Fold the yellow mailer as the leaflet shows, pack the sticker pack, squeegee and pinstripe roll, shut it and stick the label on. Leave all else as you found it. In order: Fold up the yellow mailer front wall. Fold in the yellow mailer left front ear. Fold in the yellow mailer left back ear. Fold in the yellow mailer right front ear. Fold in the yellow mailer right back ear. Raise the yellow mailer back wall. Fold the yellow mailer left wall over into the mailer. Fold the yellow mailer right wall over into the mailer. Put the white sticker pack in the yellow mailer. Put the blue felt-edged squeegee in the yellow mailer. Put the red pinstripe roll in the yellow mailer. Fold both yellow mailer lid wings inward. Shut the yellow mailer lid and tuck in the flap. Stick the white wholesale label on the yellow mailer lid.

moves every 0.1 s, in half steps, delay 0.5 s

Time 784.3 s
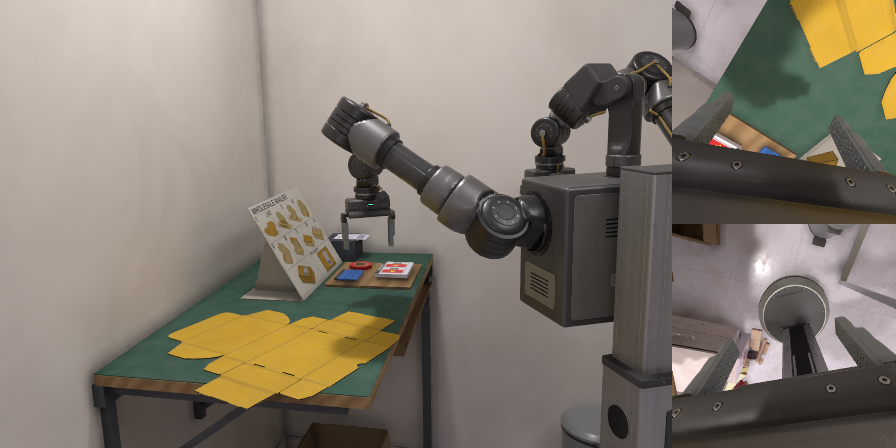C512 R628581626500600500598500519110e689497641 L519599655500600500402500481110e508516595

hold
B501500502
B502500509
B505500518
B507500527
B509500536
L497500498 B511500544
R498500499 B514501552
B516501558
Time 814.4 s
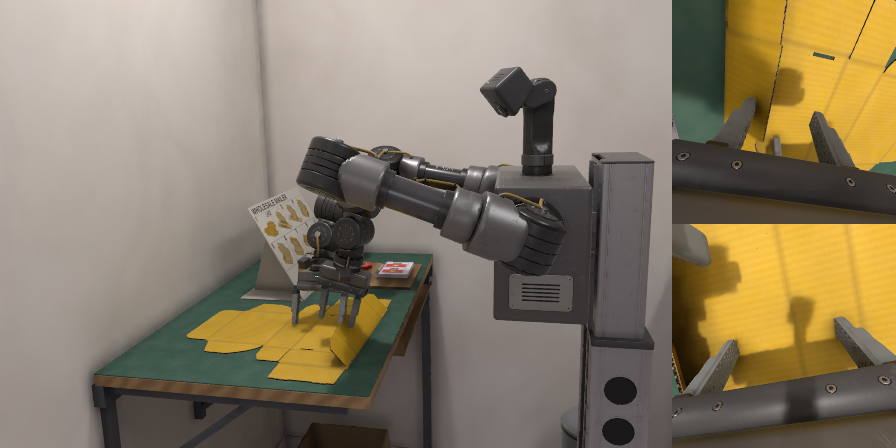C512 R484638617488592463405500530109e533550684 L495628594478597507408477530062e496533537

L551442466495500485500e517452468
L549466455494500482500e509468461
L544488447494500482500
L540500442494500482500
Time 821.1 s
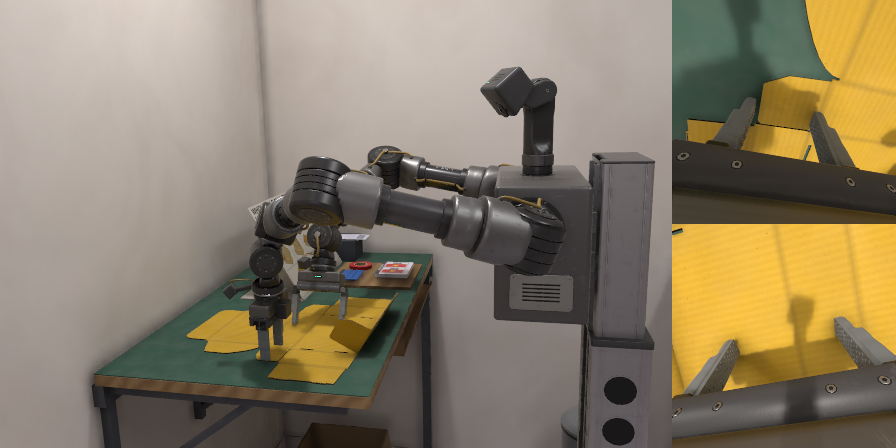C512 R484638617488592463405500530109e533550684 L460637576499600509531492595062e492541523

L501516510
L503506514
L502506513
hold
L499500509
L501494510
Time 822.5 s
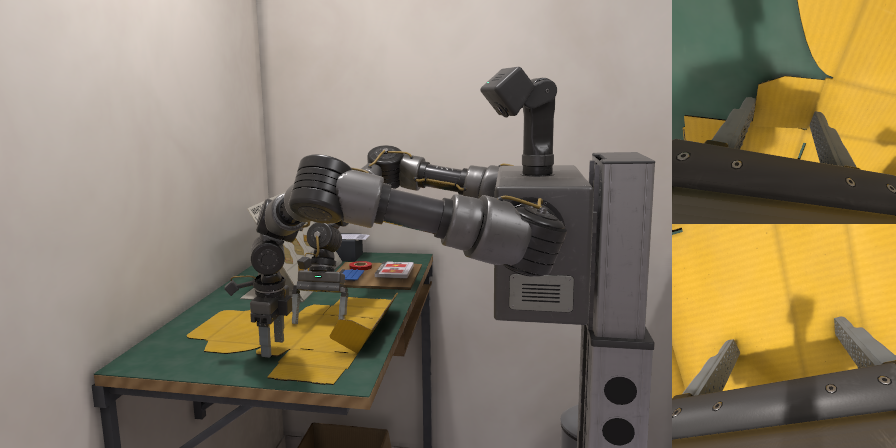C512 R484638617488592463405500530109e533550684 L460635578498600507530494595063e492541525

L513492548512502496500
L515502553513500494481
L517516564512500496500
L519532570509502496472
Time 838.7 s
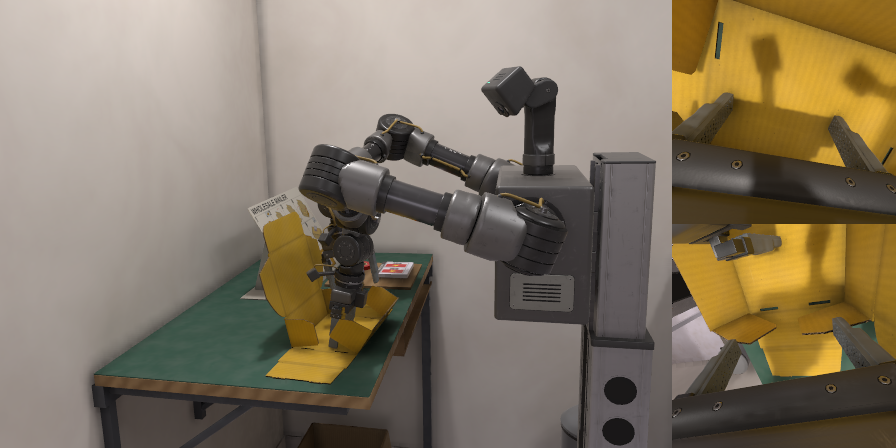C512 R509619634517598495406518530105e538529679 L498639597483598505531500595109e496538544

R486516503502500508485
R485522505503500514500
R486522503506500518500
R491522504504500512500
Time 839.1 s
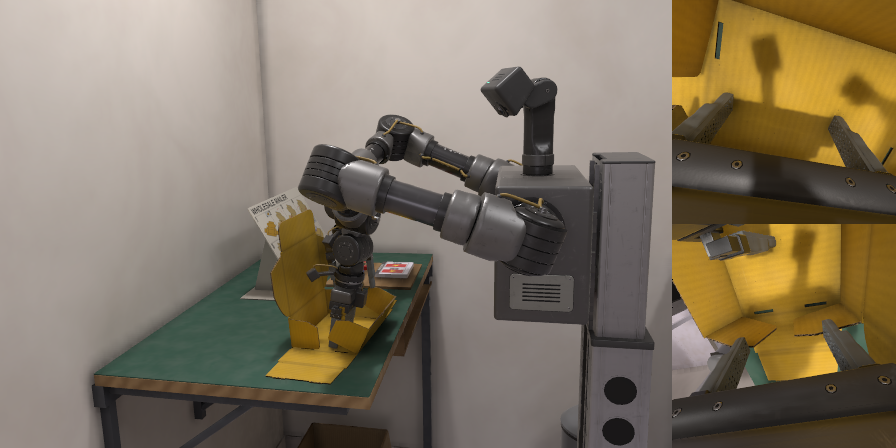C512 R508621635511599497405512530083e539530681 L498639597483598505531500595109e496538544

R495522501
hold
hold
R497526501499504502494 L499478497498502496460
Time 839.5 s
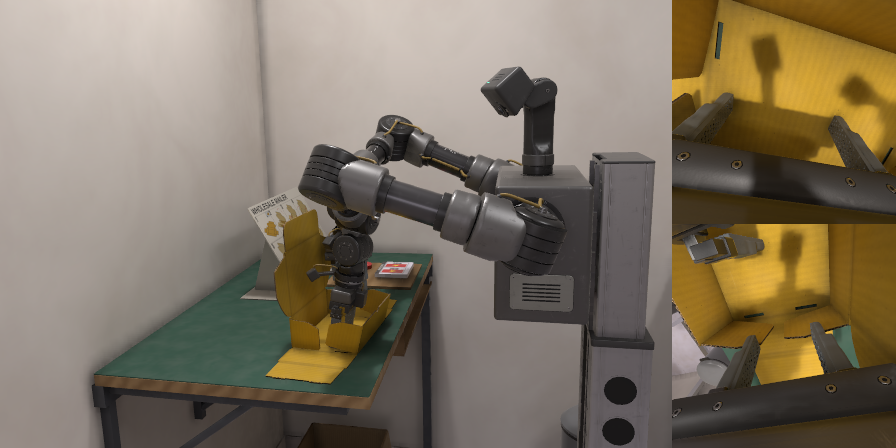C512 R506622635503600499405503531059e539530681 L498639597483598505531500595109e496538544

R496530502500508507488 L499438490497506493460
R499534502504506509500 L491412476499506495460
R499536502505502508500 L485416458500502496460
L477436442499500497460e512448426
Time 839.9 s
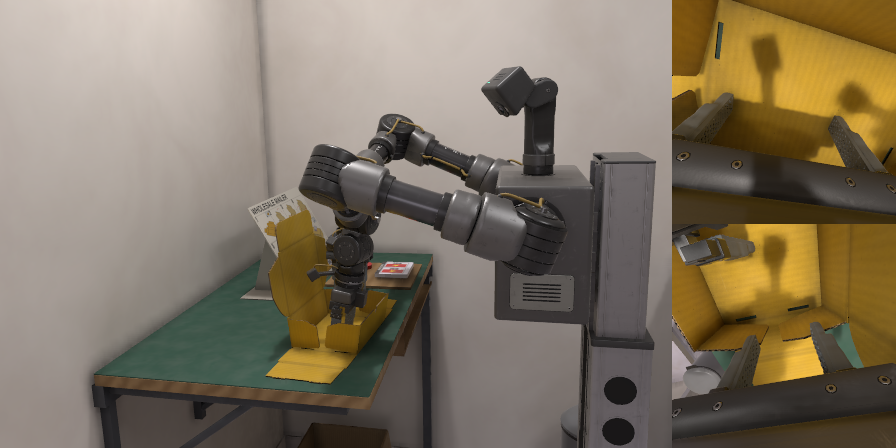C512 R505622636496600502405496531058e539529681 L498639597483598505531500595109e496538544

R500532500498500499500 L469452428498500499460
L465476418498500499460
L462496412500500500460
L461512406500500500466
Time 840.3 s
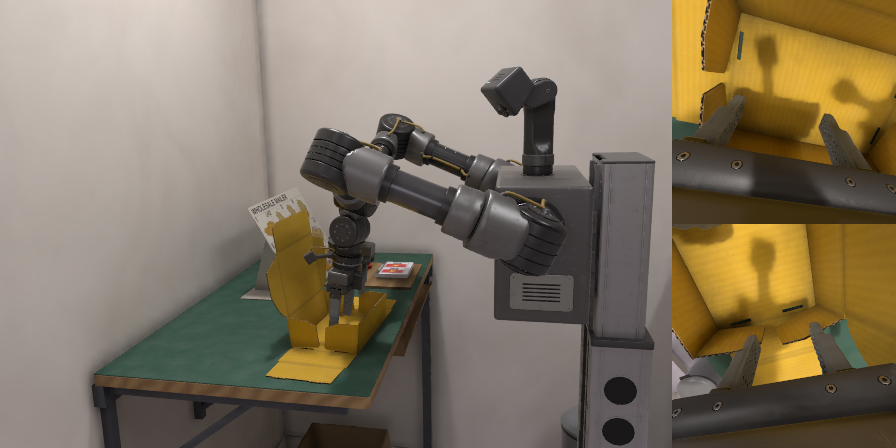C512 R504623636488599505407487534057e539529681 L498625594486599505534500594078e497530539

L461522406e503516410
L464532413e504524420
L465540416e504532420
L465548416498500496500e504538428
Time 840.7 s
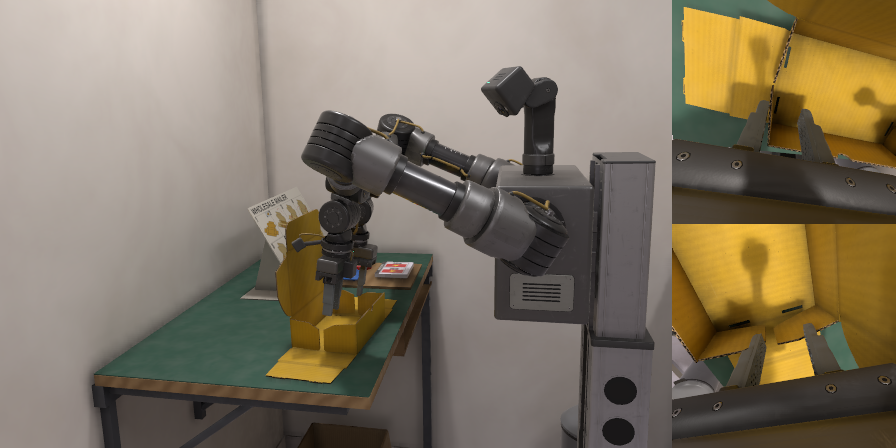C512 R505624636486599506407485534044e539529681 L492616578487599505534500594027e499522521

L465552418497500493500e503540437
L470566433495500485500e494550464
L475574448492500479500e483566482
L483550474493500484500e484550495
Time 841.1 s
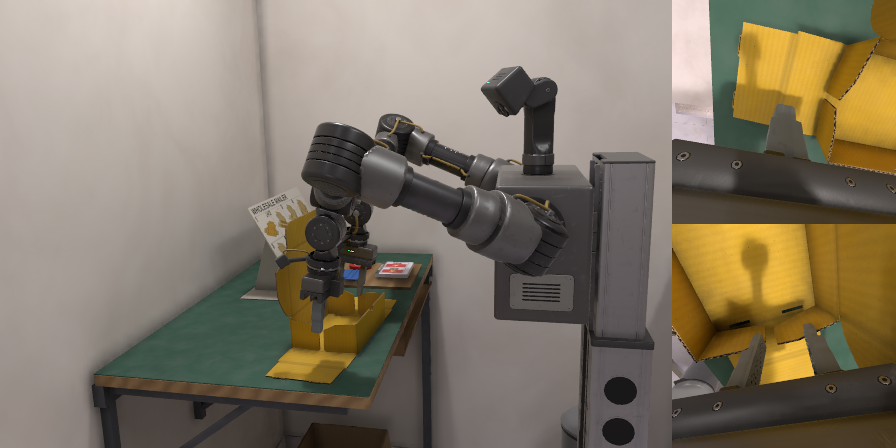C512 R505624636486599506407485534044e539529681 L485621558487599505534500594000e499526502

L492520490
L497504501
hold
hold
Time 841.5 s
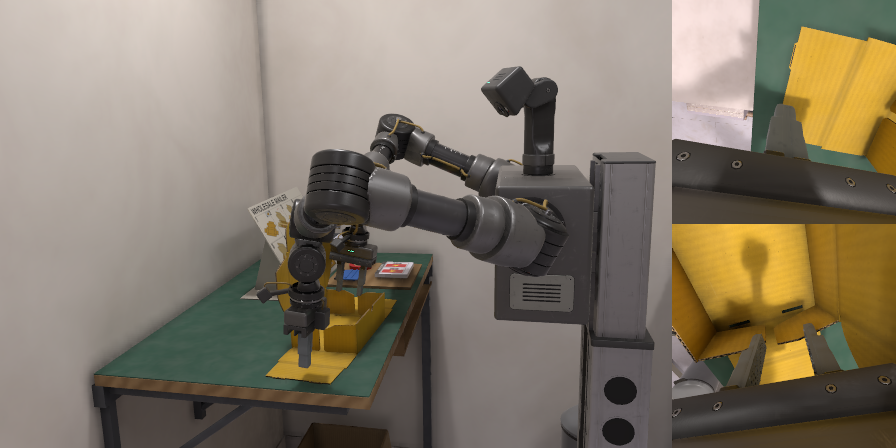C512 R505624636486599506407485534044e539529681 L479633542495600502534500594000e499535489

hold
L495502504
L493502503
hold
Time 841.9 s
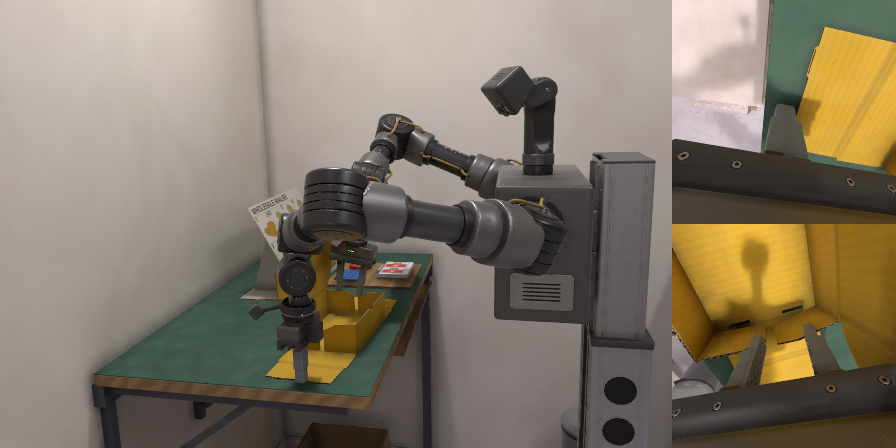C512 R505624636486599506407485534044e539529681 L478637539499600500534500594000e498542488

hold
hold
L498512503498500499500
L499520506497500501500
L498516511497500501500
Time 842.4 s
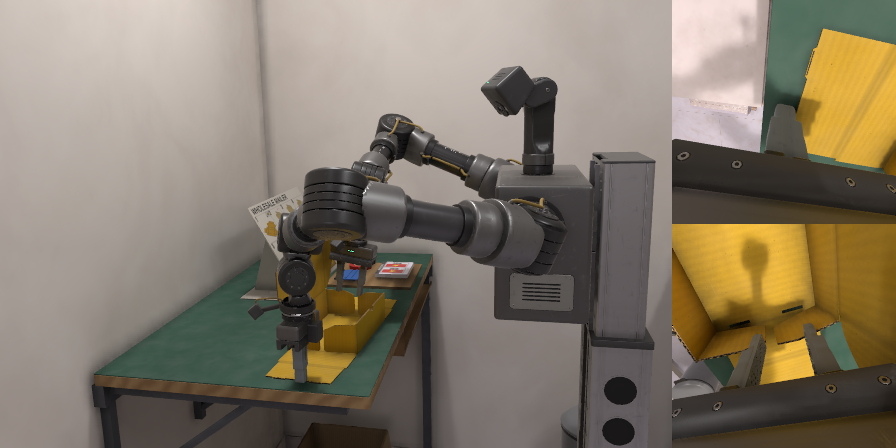C512 R505624636486599506407485534044e539529681 L478637539499600500534500594000e497542488

L501506514
hold
L498504508
L498500508
L498494508504500498500
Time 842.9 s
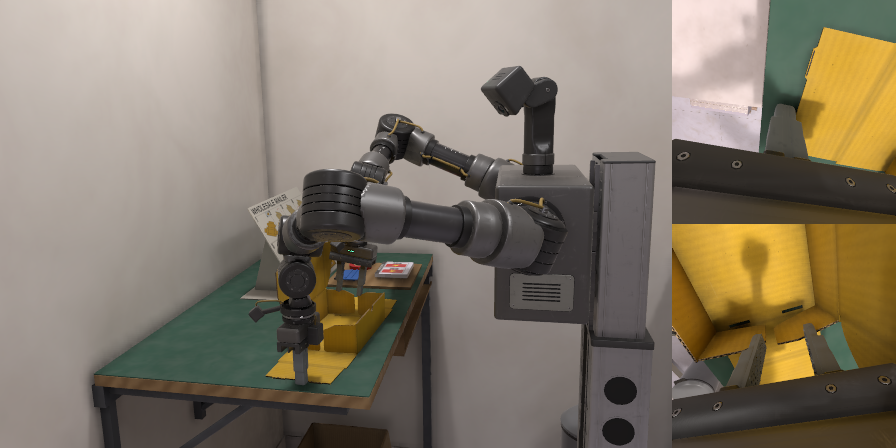C512 R505624636486599506407485534044e539529681 L478639540499600500534501594000e497543489

L499486509509500496500
L498480511512500496500
L499476513516502493500
L500472516521500492500
